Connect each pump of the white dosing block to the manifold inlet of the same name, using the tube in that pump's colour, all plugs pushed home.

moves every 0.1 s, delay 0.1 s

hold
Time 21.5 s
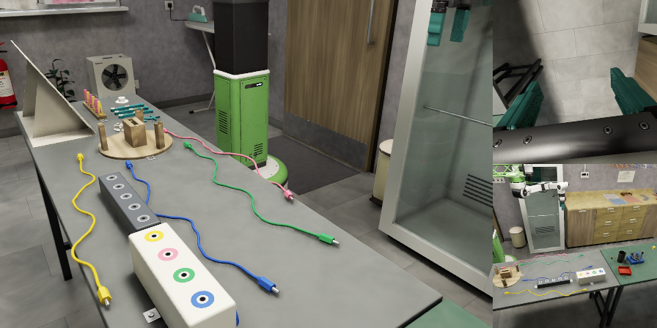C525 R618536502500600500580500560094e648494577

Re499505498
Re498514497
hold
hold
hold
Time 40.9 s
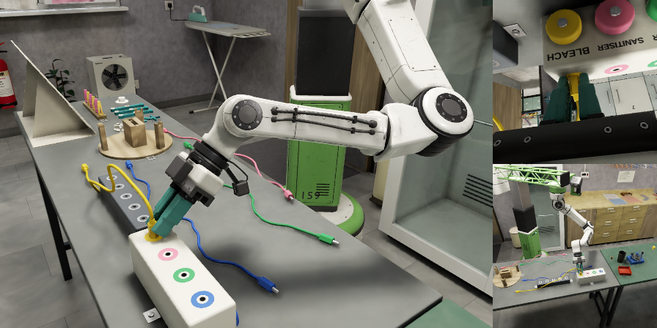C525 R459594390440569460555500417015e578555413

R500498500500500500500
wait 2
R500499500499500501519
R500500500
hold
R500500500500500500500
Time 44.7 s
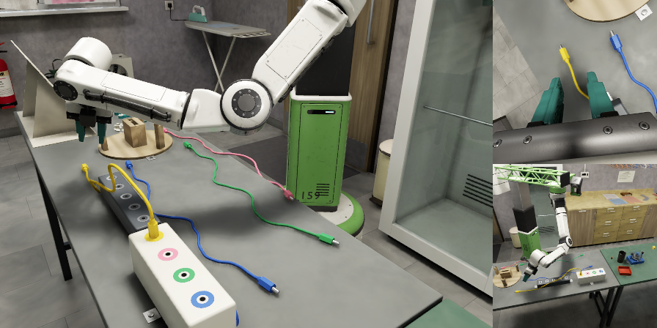C525 R401589481474587542596519520034e496557440

R472523526515489498500
R478524519515490498500
R485523512514490497500
R492518505511492498500
R497512501507495499500
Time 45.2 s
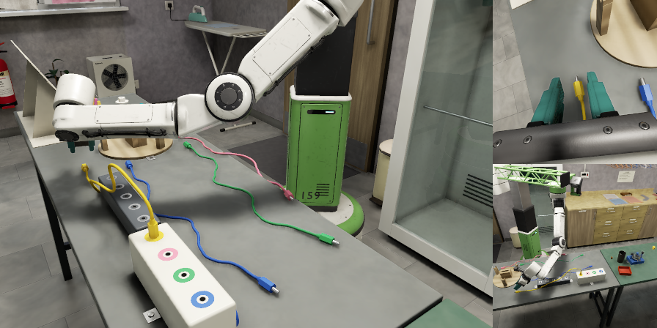C525 R389601493470574560591503541034e489556452

R499505499503497500500
hold
hold
R501506498
R502512498
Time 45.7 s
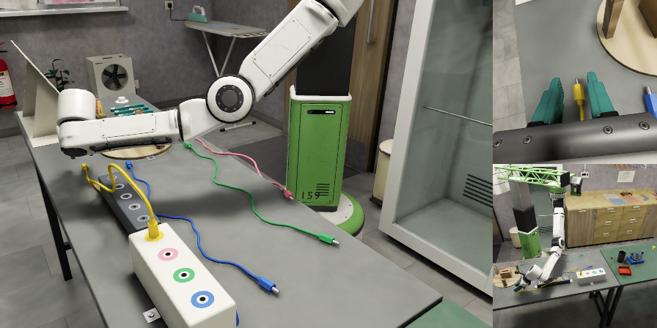C525 R388604494468571563589500546034e489557453

R502516499500500501500
R501517499
R500516500
R499512500500500500466
R500507500
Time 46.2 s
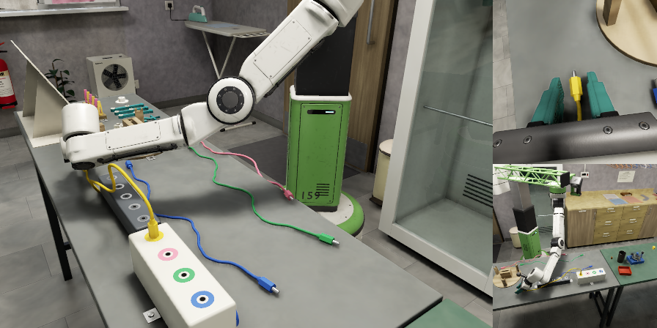C525 R388612493467570563589500546034e489558455

R500504500
R500503500
hold
hold
R500501500499500500500
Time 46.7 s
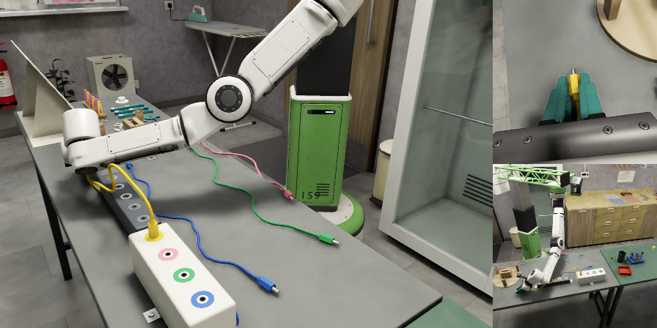C525 R388614493467570563589500546016e489557456

hold
hold
R500498500498501501500
R500493500495503501500
R502485498491507502500
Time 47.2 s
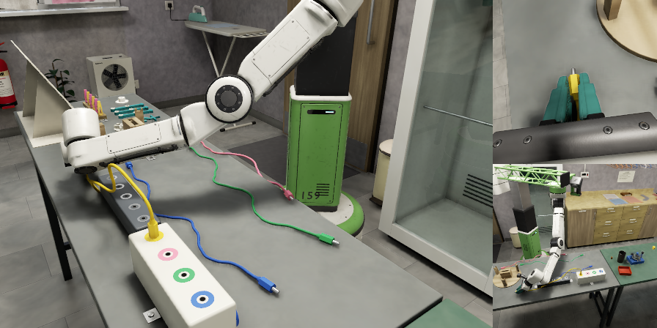C525 R388614493467571562589501545015e489557455

R504478495488510503500
R508478491486511503500e502494484
R511481489485511503500
R513484486485512504500
R514486485485512504500
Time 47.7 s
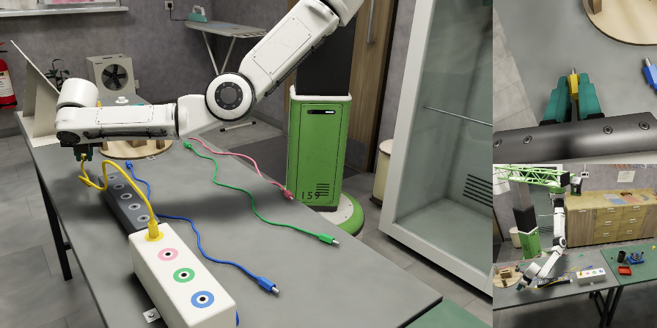C525 R391605489472582550595515528015e490555449

R515488484485512503500
R516489484485512503500
R516491483485512503500
R516492482485511503500
R516492482485511503500
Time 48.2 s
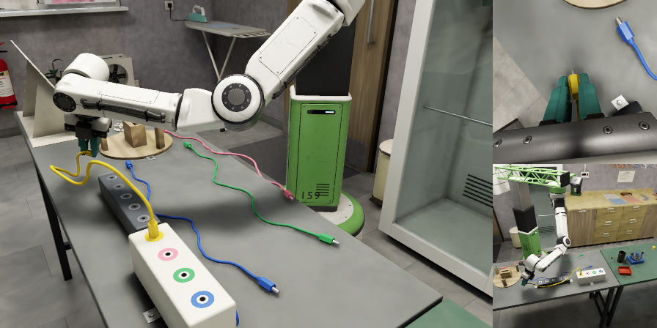C525 R399598481475591532597526501015e494555442

R517492482484511504500
R517493482484512504500e510497483
R516493482485512503500
R516493482485511503500
R517494483485511503500
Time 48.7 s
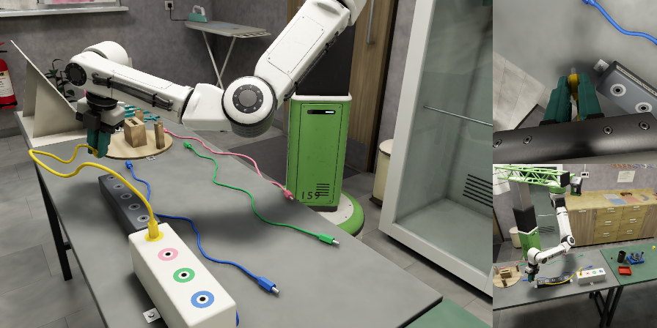C525 R408595471473596510592529473015e499555433

R517495482485512503500
R516495481485512503500
R516496481485511504500
R516496482485511504500
R517497481485511503500
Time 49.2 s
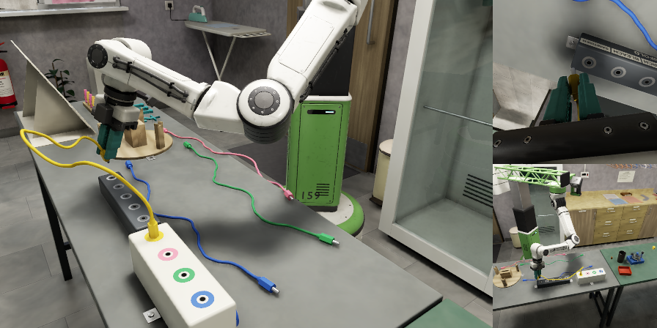C525 R417592461466593490581524447015e507554425

R516499481485511503500e518494482
R515503482485511504500e519495482
R513507483485512504500
R508511488485512503500
R503512493485511503500
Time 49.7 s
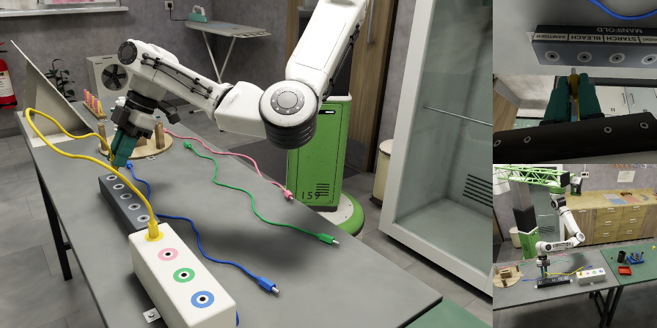C525 R425593451455585474566512426015e517553416

R500509497489508503500
R500505498493505502500
R500502500
hold
R500500500500500500500
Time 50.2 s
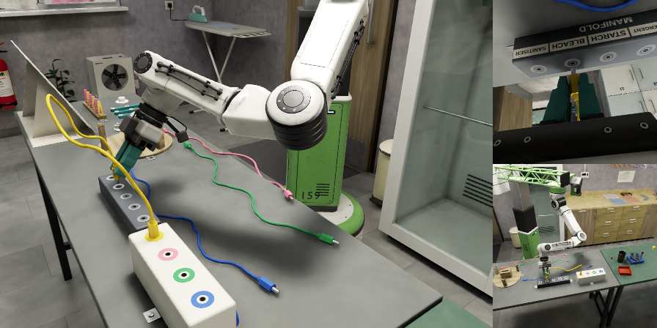C525 R426597449448578465555500417015e519552414

R500500500
hold
R500502500
R500505499
R500507499
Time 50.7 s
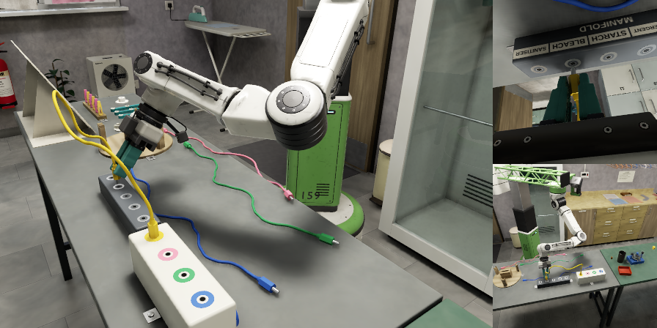C525 R425598449448578465555500417015e519552415

R500508500
R500509500e501501501
R500511500e500500501
R500513500501500499500
R499514500502500498500
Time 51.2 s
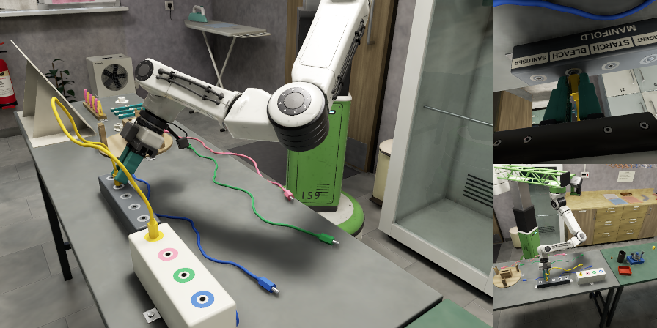C525 R426601449448578465555500417015e520553415

R499517499502500497500
R499517499
R499516499502500497500
hold
R500510500500500498500
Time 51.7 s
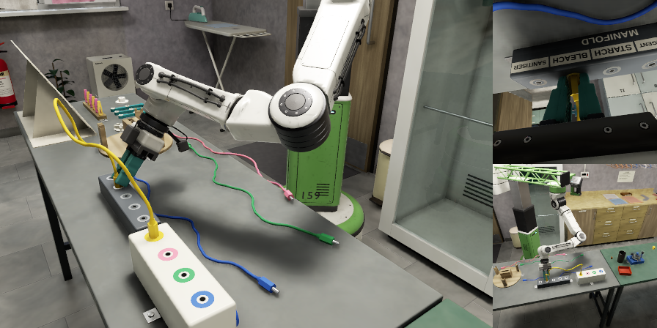C525 R426603449448578466556501417015e521554416

R500505500499500500500
R500501500499500501500
R500498500
R500497500
hold
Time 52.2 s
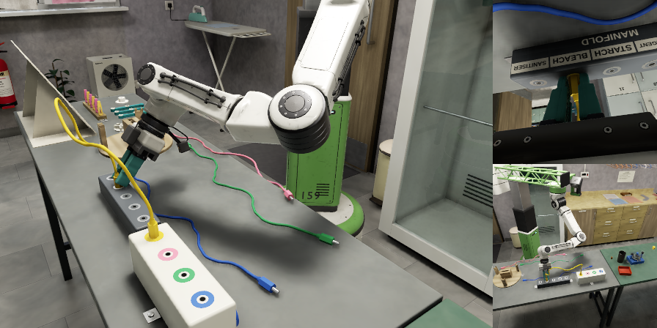C525 R426603449447577464556500417015e521554416

hold
R500498500499500501519
R500499500
R500500500
hold
hold
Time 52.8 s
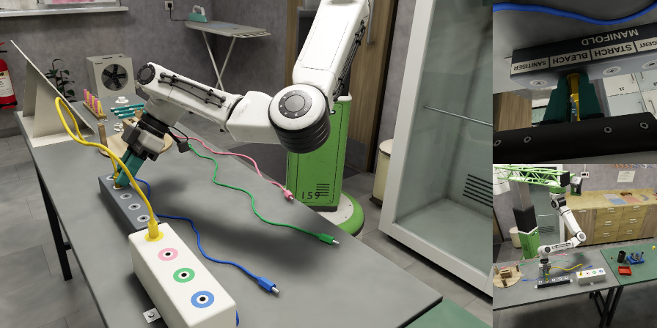C525 R426603449447577464556500417015e521554416

hold
hold
hold
R503495503500502498500
R507489505500504495500e496491493
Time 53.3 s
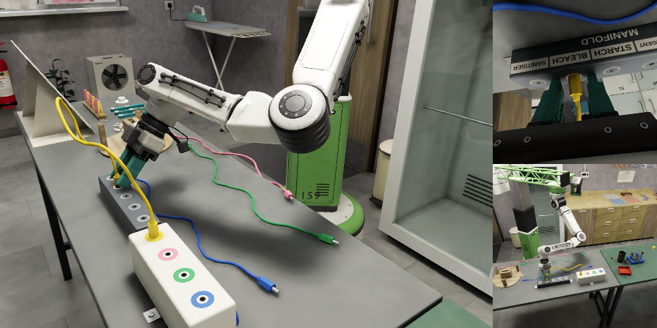C525 R426603449446576464556500417034e521554416

R515479508499506491500e493484489
R522472508499508487500e492480487
R528474497499510485500e501478482
R531481484499511484500e511477478
R533487474499511484500e518477477
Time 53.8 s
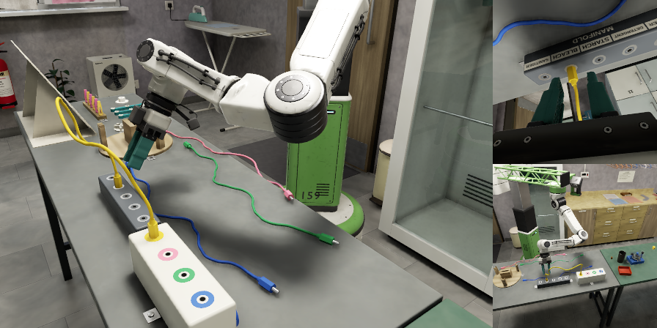C525 R435592451456585469544490411034e519546410

R532491471499511484500e520477478
R532494469499510484500
R532496468498510484500
R532497468498511484500
R531497469499511484500
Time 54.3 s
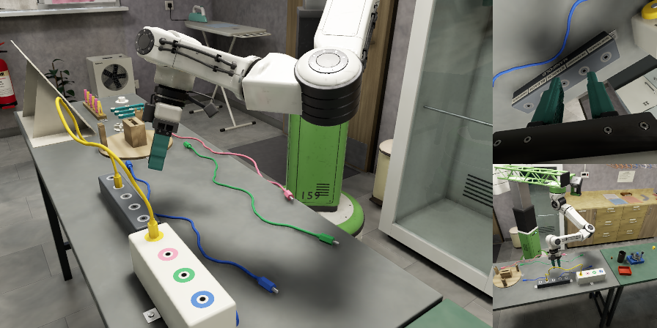C525 R452588436476593473521478405034e529535399

R531498469499510484500
R531500469499510484500e517478488
R531501469498511484500
R531501469498511484500
R532501469499510484500
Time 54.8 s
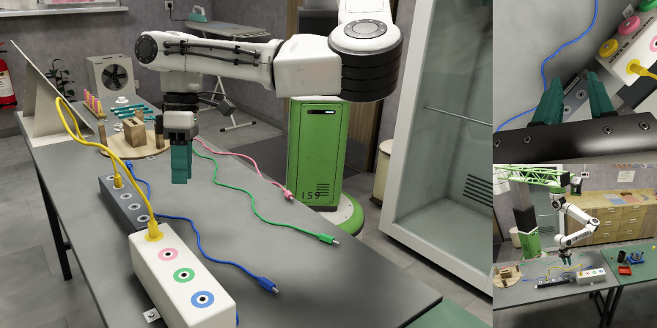C525 R468587419499596473494473404034e539524392

R532502469499510484500
R531504469498510484500
R530505469498511484500
R530506469499511484500e507484496
R531507469499510484500e507484496
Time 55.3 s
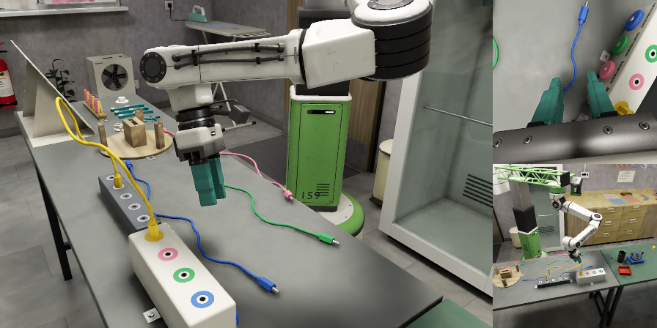C525 R485589402521592468467476409034e546516389

R531509470498510485500
R530512471498511485500
R528516472498511484500
R525519475499511484500
R518520482499511485500
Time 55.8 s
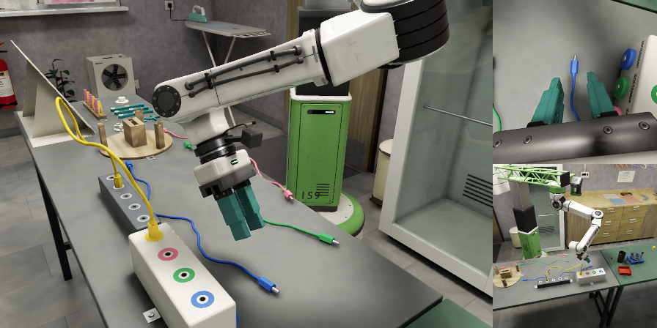C525 R501595386540583460445487418034e549510388

R511519489498510485500
R505515494498508488500
R502510498499505493500
R501505500500502497500
hold
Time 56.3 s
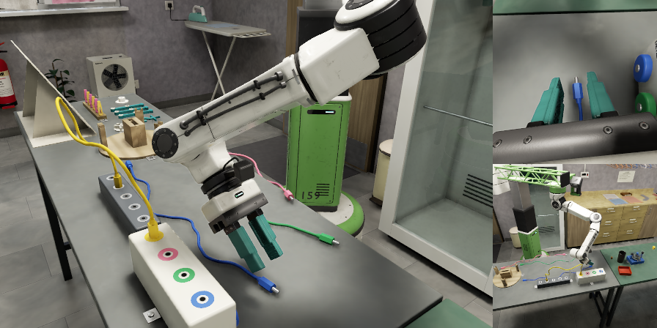C525 R506604380550571451431499428034e541514389

hold
hold
hold
R500506501500502500500
R499512501500503500500
R499516500e495506502
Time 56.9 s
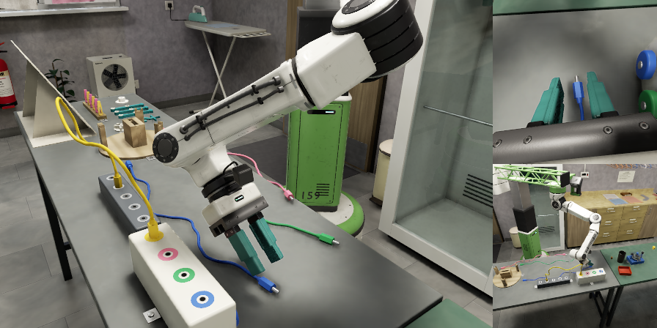C525 R507606380550571450429500430034e541515389

R500516500
R500515501
R500512500500500501466
R500508500
R500505500
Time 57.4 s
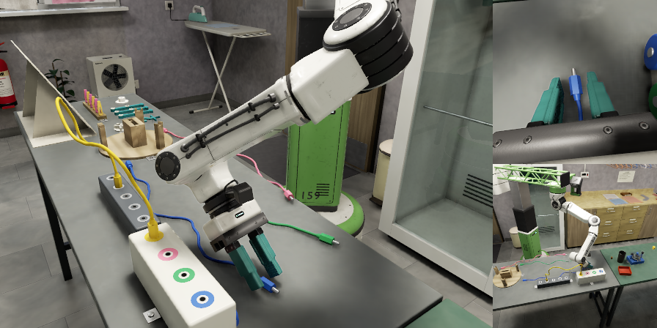C525 R506614380549571450428500430034e539519391

hold
hold
hold
hold
hold
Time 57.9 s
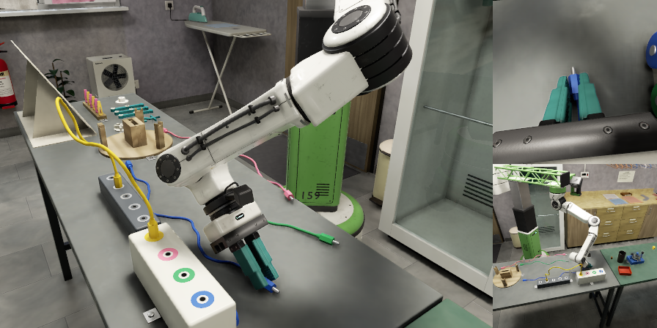C525 R506614380549571450429500430015e539520391

hold
R500498499500499502500
R500495499500497505500
R500488499501494510500
R499482499501491513500
R499480498502490515500
R498481497502490516500
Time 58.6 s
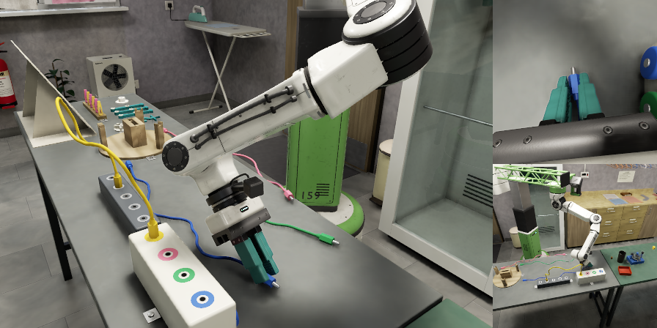C525 R506610380544577454435492424015e546517389

R497482495502489517500
R495482493501489517500e530489499
R495483492501489516500e529493501
R494484491502490516500e529497503
R493485490502490517500e529498504
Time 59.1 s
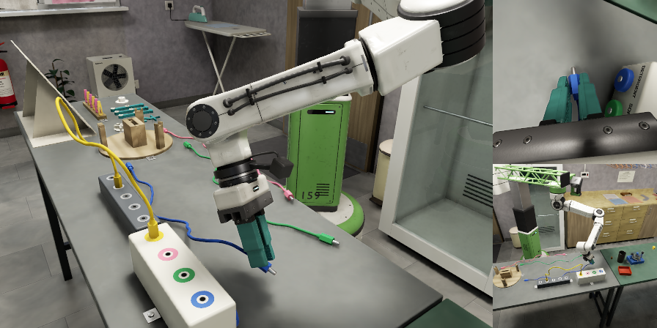C525 R504600377526589464456478413015e563512388

R492485490502490517500
R492485490501489517500
R492486489501489517500
R492487489502490516500
R492487488502490516500
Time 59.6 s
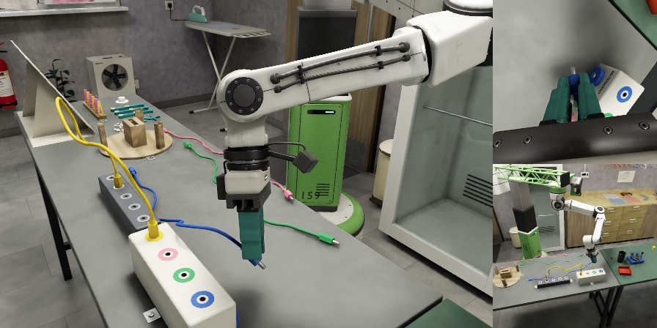C525 R500592371504595470482471406015e577513391

R491488488501489517500
R490489488501489517500
R490489488502490517500
R490490487502490517500e514512510
R489492487501490516500
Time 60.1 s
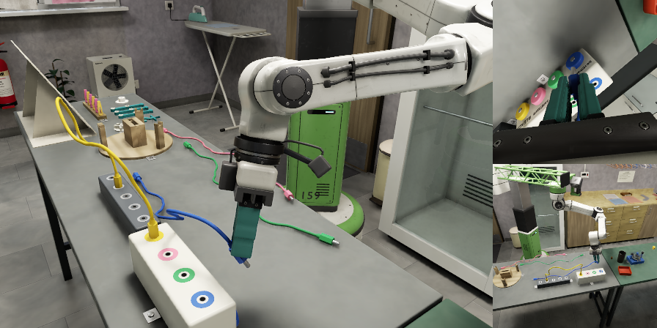C525 R495586365480594472509473404015e587519396

R487494486501489516500
R486498487502489517500
R487501487501489517500
R487505489501490517500
R488508490501490517500
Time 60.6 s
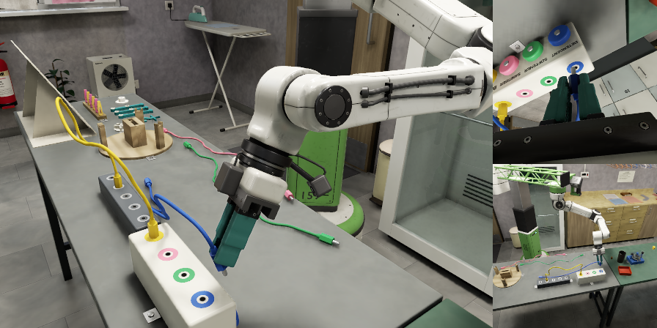C525 R488584358459585468535483408015e591529402

R490509492502489517500
R492507495501490516500
R495505497501492512500e504519514
R497503499501495508500e502511509
hold
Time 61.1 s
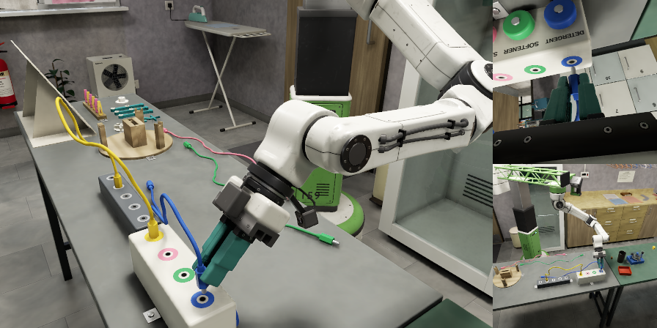C525 R483588354442572462554498416015e593544411

R500500500
hold
hold
R500502500
R501505500
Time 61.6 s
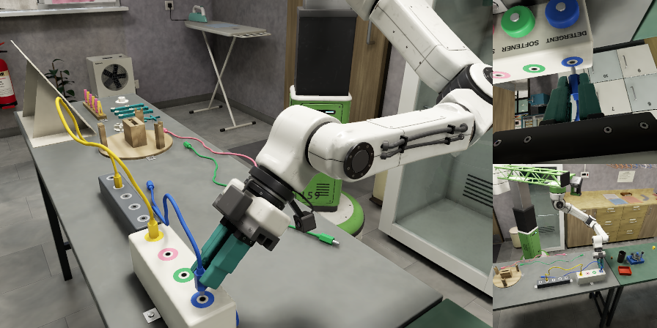C525 R483589354441571461555500417015e593545412

R501507500
R500508500
R500509500
R500511500
R500515500501499498500
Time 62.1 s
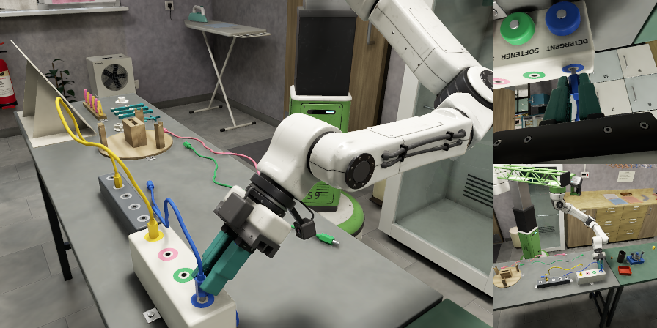C525 R483592354440570461555500416015e593546413

R500515500
R500518499502500497500
R500519499502500496500
R500517499502500496500
hold
